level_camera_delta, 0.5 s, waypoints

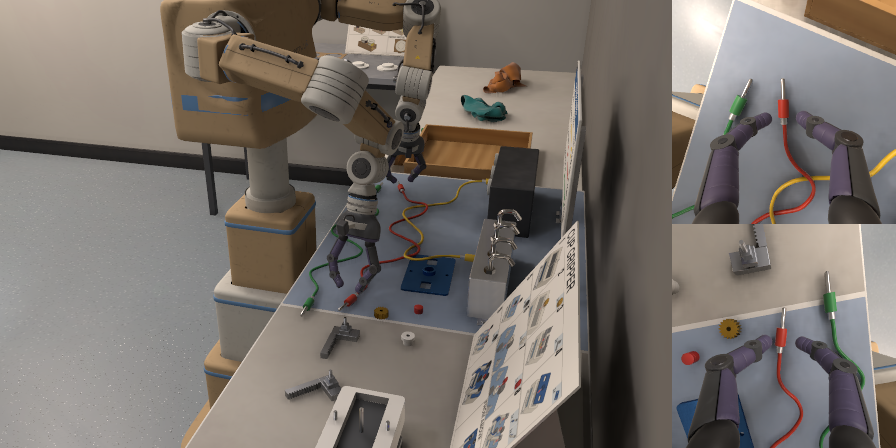R 11 742 1176, -17 95 -28, -87 -1 50, 27, tips 0 -22 146, 0 21 147. L 162 743 1699, -4 94 34, 99 0 11, 28, tips 0 23 146, 0 -22 147. Base. Camera 1647, -1 46 89, 100 2 0

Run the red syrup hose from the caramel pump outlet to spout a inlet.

R504512500499506500497t500502500i500499500 L499511507499502500488t500496499i500504499
